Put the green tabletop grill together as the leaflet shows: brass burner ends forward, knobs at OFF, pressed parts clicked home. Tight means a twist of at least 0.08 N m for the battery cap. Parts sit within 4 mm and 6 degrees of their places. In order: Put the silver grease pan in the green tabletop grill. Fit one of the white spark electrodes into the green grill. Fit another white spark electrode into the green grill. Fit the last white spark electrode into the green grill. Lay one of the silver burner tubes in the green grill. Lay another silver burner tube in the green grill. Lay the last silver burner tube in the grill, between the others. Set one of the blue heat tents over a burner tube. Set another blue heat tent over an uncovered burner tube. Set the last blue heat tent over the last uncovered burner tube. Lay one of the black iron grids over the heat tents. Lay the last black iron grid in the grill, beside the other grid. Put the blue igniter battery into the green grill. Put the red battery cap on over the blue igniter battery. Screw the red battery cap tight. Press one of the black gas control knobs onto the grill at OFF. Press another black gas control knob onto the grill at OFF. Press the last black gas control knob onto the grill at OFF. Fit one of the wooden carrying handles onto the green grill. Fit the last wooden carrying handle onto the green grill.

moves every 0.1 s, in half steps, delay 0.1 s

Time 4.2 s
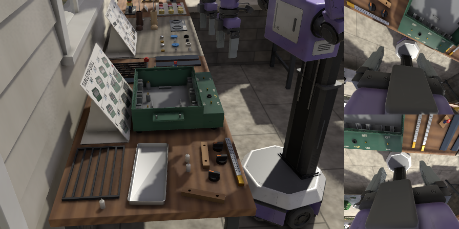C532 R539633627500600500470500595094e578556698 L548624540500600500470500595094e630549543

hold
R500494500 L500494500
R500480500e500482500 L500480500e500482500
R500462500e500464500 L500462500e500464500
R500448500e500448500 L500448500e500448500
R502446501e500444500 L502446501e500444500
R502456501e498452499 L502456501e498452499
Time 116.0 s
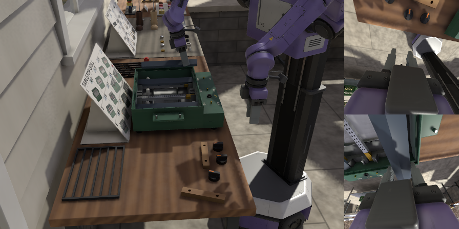C532 R513664605525597503494499600048e539553645 L565661483500600500495500600032e625551504

R483514352
R487538382
R492562425
R496570460
R498554486
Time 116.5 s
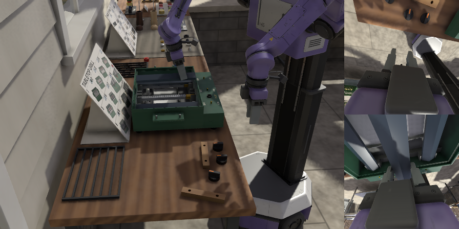C532 R510669580526597503494499600048e536563631 L565661483500600500495500600032e625551504

R498530496
hold
hold
hold
hold
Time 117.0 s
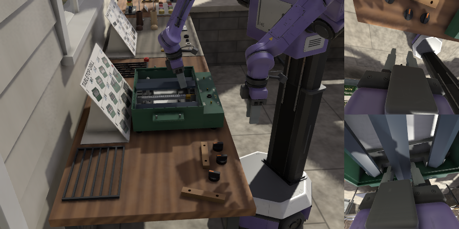C532 R510676578525597502494500600048e535568629 L565661483500600500495500600032e625551504

R500500500499500502500
hold
hold
hold
R500472500
R500448500500500503500
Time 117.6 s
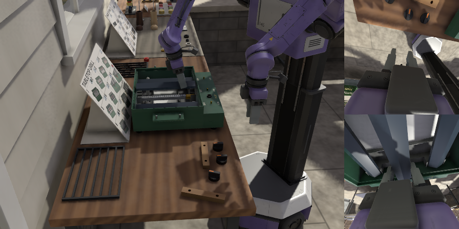C532 R510676578525597501494500600048e535568629 L565661483500600500495500600032e625551504

R499430502499500504500
R500436500500500507500
R500474500501500508500
R498516499500500510500
R497550500
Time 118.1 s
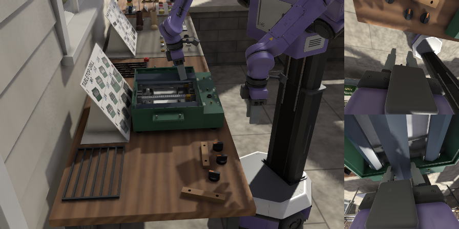C532 R510666578521598501494500600048e539561630 L565661483500600500495500600032e625551504

R497558500
R499544502
R499522502500500503500
R502508501
hold
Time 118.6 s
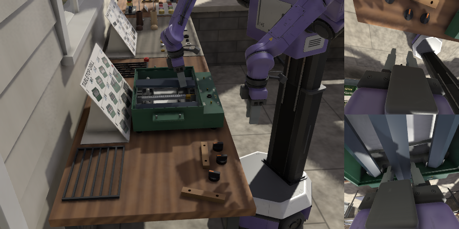C532 R510675579520598501494500600048e537565628 L565661483500600500495500600032e625551504

hold
hold
hold
R502502501500500497500
R503506500500500493500
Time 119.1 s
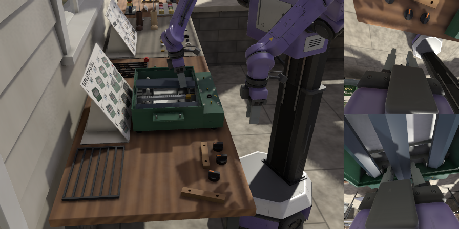C532 R510675578519598502494499600048e537565628 L565661483500600500495500600032e625551504

R503516500500500493500
R500522500
R500520500
hold
hold
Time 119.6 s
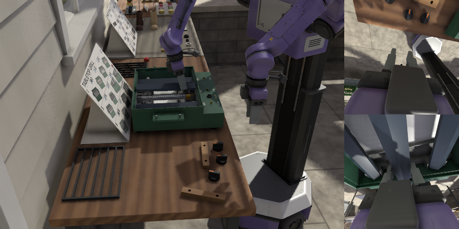C532 R510678578523597502494499600048e535569627 L565661483500600500495500600032e625551504

hold
R502514501
R500528500
R500536500
R500532500
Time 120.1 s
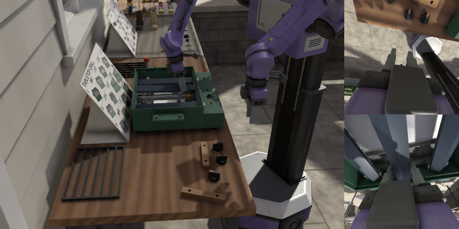C532 R510681578523597502494499600048e535570627 L565661483500600500495500600032e625551504

R500522500
hold
hold
hold
hold
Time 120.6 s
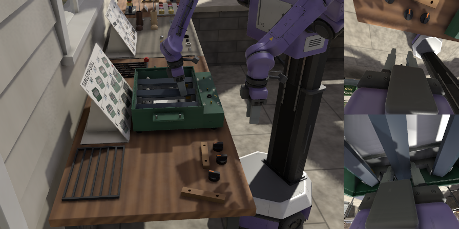C532 R510685578523597502494500600048e534573626 L565661483500600500495500600032e625551504

R500500500500500500512
hold
hold
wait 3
R500484500
R500460500e503476517
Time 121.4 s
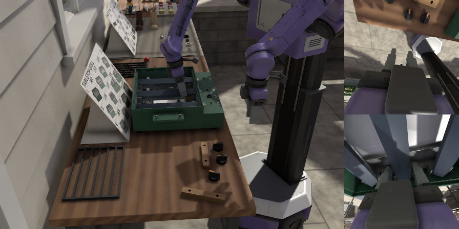C532 R510685578523597502494500600060e534573626 L565661483500600500495500600032e625551504

R500424500
R502392501
R500382503
R502394501
R502426501
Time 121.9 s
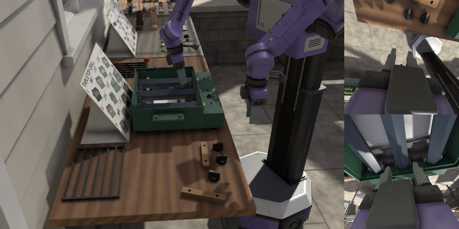C532 R510668578523597501494500600060e537564630 L565661483500600500495500600032e625551504

R500460500
hold
hold
hold
hold
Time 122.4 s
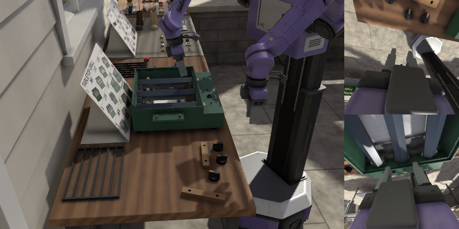C532 R510661578523597502494500600060e539559632 L565661483500600500495500600032e625551504

B501500499
B506500494
R500500500 B517500484
B530499470
R490504500 B542498457
L486504499 B552497449
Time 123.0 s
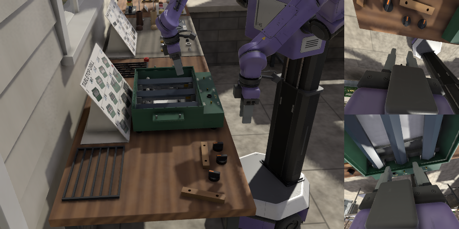C532 R504660580522597501498500600060e534559633 L555660483499600500498500600032e615551501

B559497445
R498502503 L495500504 B564496441
B566496438
B565496439
B561496443
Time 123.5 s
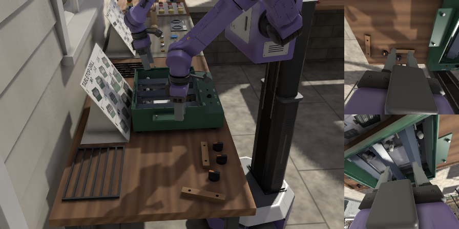C532 R470661597523597496519499598060e511559643 L499661491500600500519500598032e562551497

B556497448
B548498457
B538498466
B527499475
L508496499 B514499488
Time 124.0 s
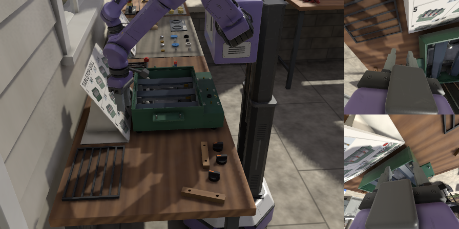C532 R442661617522597492536500593060e492559654 L452661508501600500537500593032e516551502

R505496496 L508496496
hold
hold
hold
R496502502 L496502502
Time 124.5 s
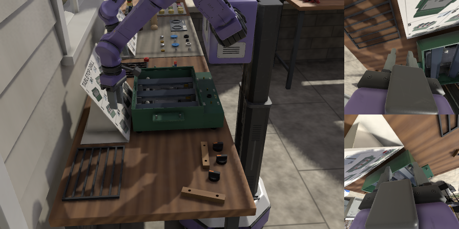C532 R441660619521597492538500592060e489559656 L448661510500600500539500592032e510551502

hold
hold
hold
hold
hold
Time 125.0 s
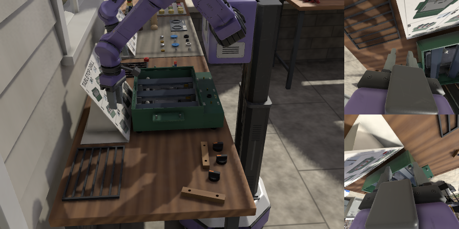C532 R440661620521597492538500592060e490559656 L448661510500600500539500592032e510551502

hold
L490516483500518497540 B500500500
L481532464496538495540
L468556442494564491540
L456570424491580489511
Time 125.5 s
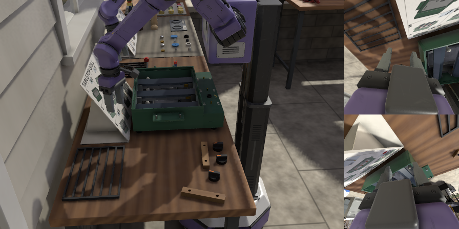C532 R440661620521597491538500592060e490559656 L446664507502600499550500587072e507556499

L449582414488592489500
L446584407485596489500
L446584407484598491500
L447580410485594494500
L455568423485580497500
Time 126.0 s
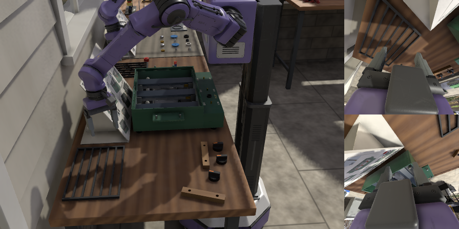C532 R440661620521597492538500592060e490559656 L437679491506599489589499545078e498571495

L465554440488564499500
L477532464492540501500
hold
hold
L498500499
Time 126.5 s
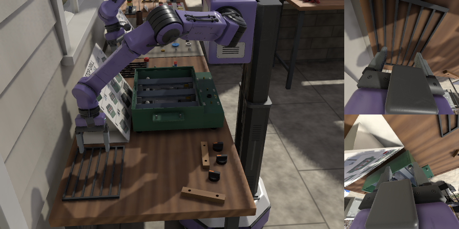C532 R440661620521597492538500592060e490559656 L430689480502598481600499505078e494582493

hold
hold
hold
hold
L502530501
L500562500e485544504
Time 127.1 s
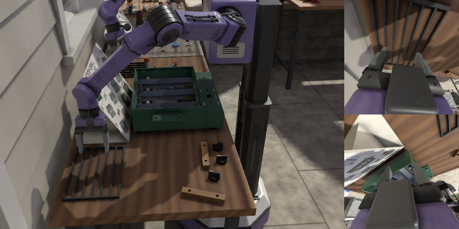C532 R440661620521597492538500592060e490559656 L429690480501598480600500505078e494583494

L502588494e479564505
L501590488
L501570488
L500542493
L500518497
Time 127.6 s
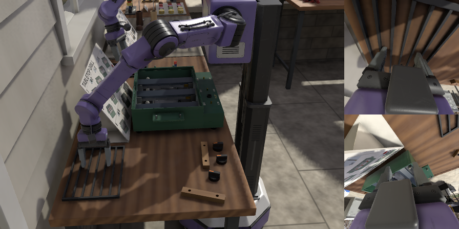C532 R440661620521597492538500592060e490559656 L430705478502598480600499505078e491593495

hold
hold
L500500500500498500460
L500500500500498500460
L500500500500500500460
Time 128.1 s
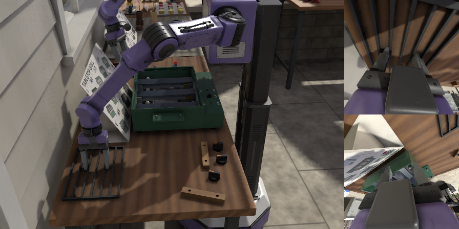C532 R440661620521597492538500592060e490559656 L430706478501598480600500505065e490595495

L500500500500500500490
L500500500500500500490
L500500500500500500490
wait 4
L502466501
L506428502500498500500
L515378506499492502500
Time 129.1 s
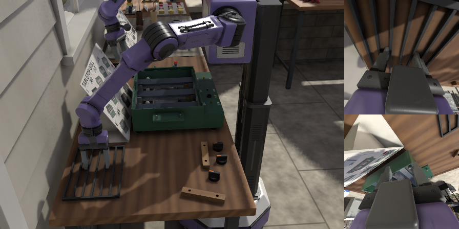C532 R440661619522597492538499592060e490559656 L430703478502598481600499505065e491592494

L531338512499486502500
L544320522499482502500e570372479
L553318526498478499500e579380483
L561326529498474499500e585386492
L567338534498468499500
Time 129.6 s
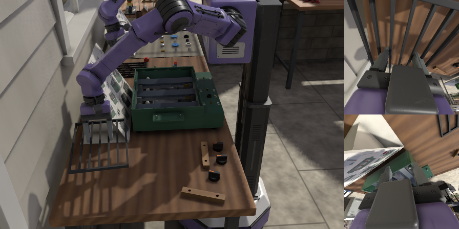C532 R440661620522597492538499592060e489559656 L437674481503598481599500517065e501573491

L591374551497456500500
L615414573497442500500
L631458595498432499500
L635488610498424499500e546428556
L627506624500420497500
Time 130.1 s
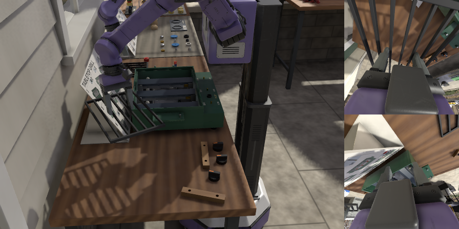C532 R440661619522597492538499592060e489559656 L457655494510598484585500552065e517552495

L618514634500418497500
L602516645500420497500
L590516656498420499500
L575516663498422499500
L561518668500422497500e471484598
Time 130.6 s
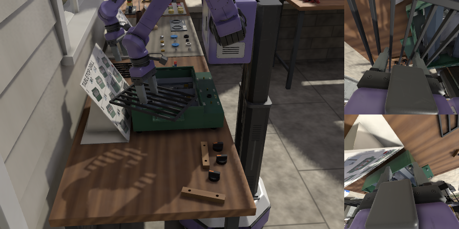C532 R440661619522597492538499592060e490559656 L479659522517598492542500591065e520540510

L546526662500428497500e462498591
L534536648500438497500e451510588
L523552608500458497500e442524574
L514560567501476498500e440534553
L508546530e456530527
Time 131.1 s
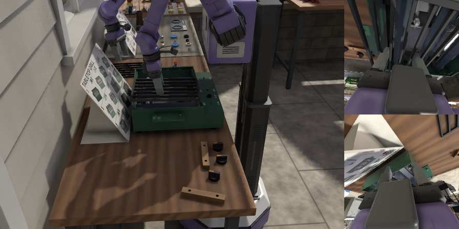C532 R440661620521597492538500592060e490559656 L487668551519598500498501600065e512539530

L505524511501496498500e476520512
hold
L502496501
hold
L500492503500500497500
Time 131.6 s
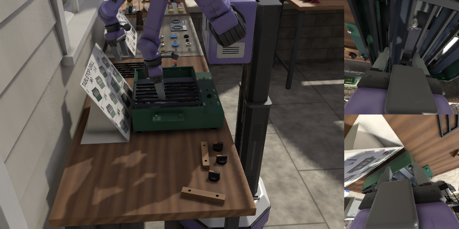C532 R440661620521597492538500592060e490559656 L487673554519598501495500600065e507543534

L500494500
hold
hold
hold
hold
hold
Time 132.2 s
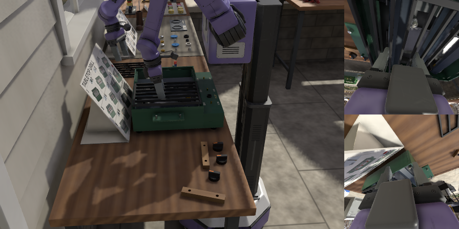C532 R440661620521597492538500592060e490559656 L487673553520598501495500600065e506543534

hold
L502498501
L502506501
L502518501
L499524502
L500518500
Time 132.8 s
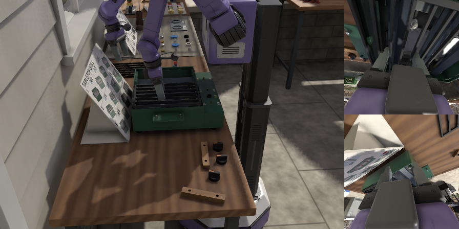C532 R440661620521597492538500592060e490559656 L487676554520598501495500600065e504545535

L500508500
hold
hold
L502494501
hold
hold
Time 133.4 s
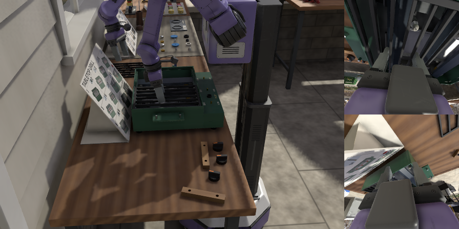C532 R440661620521597492538500592060e490559656 L487678554520598501495500600065e502546535

L502494501
hold
L503494502
hold
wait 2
R509512531500494503519 L502500501500500500512
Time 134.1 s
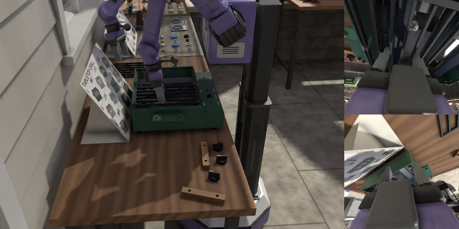C532 R440661620521597492538500592060e490559656 L487678554520598501495500600065e502546536

R518528567503488507500
R528546609503480510500
R535556636503474512500 L500494500
R539562651504470515500 L500470497
R541566655504470515500 L494444488499500502500
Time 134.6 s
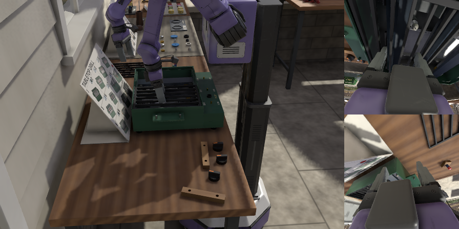C532 R445670640516599496526500597079e492556665 L487676554520598501495500600077e503545535

R542566656504470515500e516500581 L480432459499500504500
R542564656504470515500e515506585 L462436426500500510500
R541564655503470517500e517514589 L442452392499500514500
R539564651503470517500 L429466372499500519500
R534556631502474514500 L423474361498500520500
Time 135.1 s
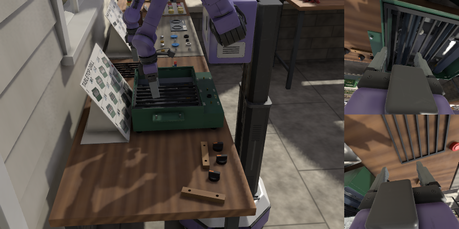C532 R453682669506600499507500600079e494557680 L481665542514599501495500600077e513539527

R527544603502480511500 L425476362498500520500
R518526564501488506500 L436480377497500518500
L450486402497500515500
R503504510502498501500 L468492438
hold
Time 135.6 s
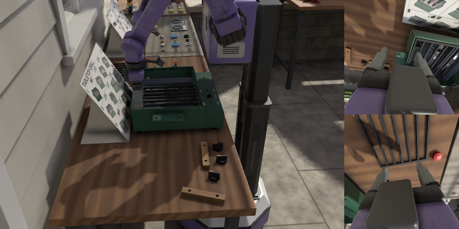C532 R457689686500600500495500600079e497560691 L467661517501600501495499600077e518540514

hold
hold
hold
hold
hold
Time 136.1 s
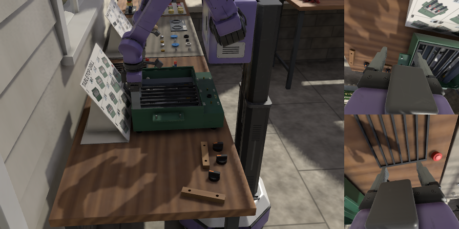C532 R457689686500600500495500600079e497560691 L466661515500600500495500600077e518540512

hold
hold
L498500499
hold
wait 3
R471500499
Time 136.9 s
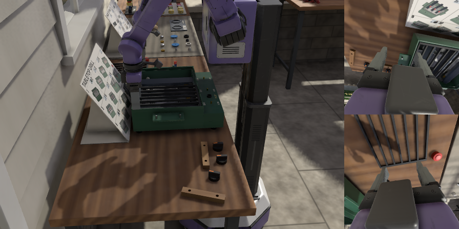C532 R457689686500600500495500600079e497560691 L466661515500600500495500600077e518540512

R441502497
R407504495
R387504492
R383506492
R390510492
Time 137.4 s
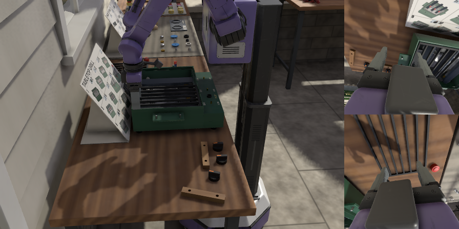C532 R442690685500600500495500600079e493566691 L466661515500600500495500600077e518540512

R419534493
R451562496
R477582498
R493584500e478568499
R497564500
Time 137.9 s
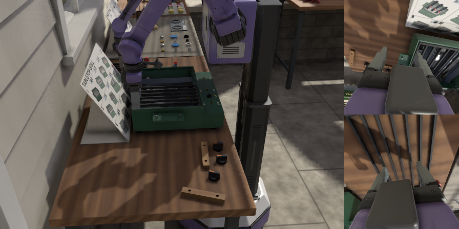C532 R429700684501600500495500600079e485580688 L466661515500600500495500600077e518540512

R500540500
R502518501
hold
hold
R500500500500500500460
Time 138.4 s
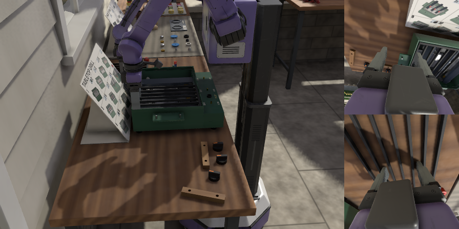C532 R429707684500600500495500600079e483587688 L466661515500600500495500600077e518540512

R500500500500500500460
R500500500500500500460
R500500500500500500490
R500500500500500500490
R500500500500500500490
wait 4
R500470500
R503436500
R512388501
